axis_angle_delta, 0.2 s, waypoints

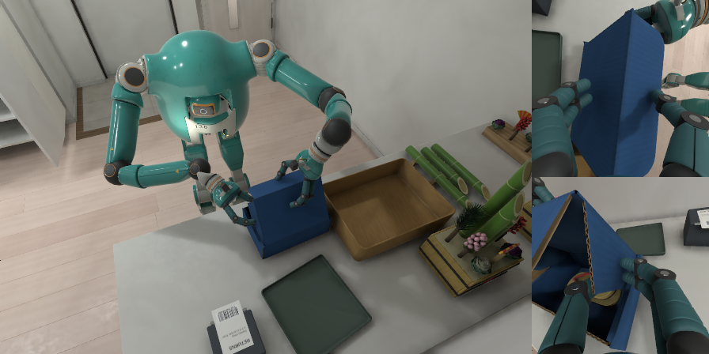R 611 29 117, 80 52 -30, 48 -85 -20, 0, tips 0 -9 146, 12 8 146, -12 9 146. L 592 145 192, -3 -50 -86, -97 -19 14, 83, tips 0 52 145, 12 -49 146, -12 -49 146. Base. Camera 1093 -94 897, -61 21 -76, 31 95 1

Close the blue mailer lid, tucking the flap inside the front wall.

right position: 0.1 0.0 0.1; rotation: 0.88 -0.05 0.47 0.3; gripper: 0.1; thumb: 0.0 1.2 -0.6; index: 0.0 -0.1 0.0; middle: 0.0 -0.6 -0.2
left position: 1.2 0.2 -3.3; rotation: -0.10 1.00 0.00 4.9; gripper: 8.2; thumb: 0.0 -0.2 0.1; index: 0.0 -0.1 0.0; middle: 0.0 -0.1 0.0
base: 0.0 0.0 0.0
